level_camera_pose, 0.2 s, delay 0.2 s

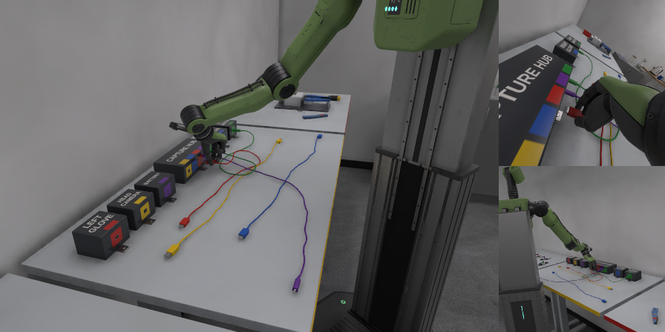R -128 476 1104, 1 99 10, 45 -10 89, 9, tips 15 34 124, 24 60 125, 6 57 125, -10 42 56. Base. Camera 517, 0 41 91, 100 1 0
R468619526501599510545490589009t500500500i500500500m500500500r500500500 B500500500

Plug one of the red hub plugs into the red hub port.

R467619526501599510546490588000t502518493i498490497m500492496
